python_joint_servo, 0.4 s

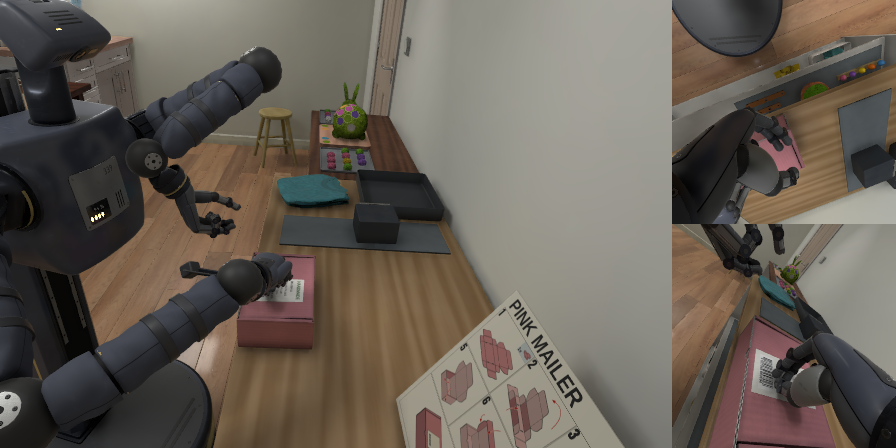R joints 63 36 -67 105 102 -52 -38, 460 18 868, -1 34 -94, -3 94 34, 0, tips 15 44 123, 24 55 126, 6 56 125, -10 40 67, -21 39 60. L joints 123 10 -102 139 -81 97 156, 332 126 965, 76 57 -30, 29 11 95, 30, tips 15 -25 124, 23 -70 125, 6 -70 125, -10 -40 66, -21 -39 60. Torso joints 582. Base. Camera 714 -623 1428, -16 85 -50, 97 23 8
right.servo_j([1.094, 0.636, -1.164, 1.826, 1.781, -0.914, -0.667])
right.gripper.move(0.000)
right.move_thumb(0.015, 0.044, 0.123)
right.move_index(0.024, 0.055, 0.126)
right.move_middle(0.006, 0.056, 0.125)
right.move_ring(-0.010, 0.040, 0.067)
right.move_little(-0.021, 0.039, 0.060)
left.servo_j([2.149, 0.179, -1.786, 2.421, -1.419, 1.691, 2.725])
left.gripper.move(0.030)
left.move_thumb(0.015, -0.025, 0.124)
left.move_index(0.023, -0.070, 0.125)
left.move_middle(0.006, -0.070, 0.125)
left.move_ring(-0.010, -0.040, 0.066)
left.move_little(-0.021, -0.039, 0.060)
torso.move(0.582)
base.move(0.000, 0.000, 0.000)

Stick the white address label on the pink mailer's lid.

right.servo_j([1.196, 0.706, -1.131, 1.898, 1.806, -0.953, -0.530])
right.gripper.move(0.011)
right.move_thumb(0.015, 0.033, 0.125)
right.move_index(0.024, 0.060, 0.125)
right.move_middle(0.006, 0.061, 0.125)
right.move_ring(-0.011, 0.040, 0.066)
left.servo_j([2.148, 0.177, -1.787, 2.420, -1.420, 1.691, 2.726])
left.move_little(-0.021, -0.039, 0.059)
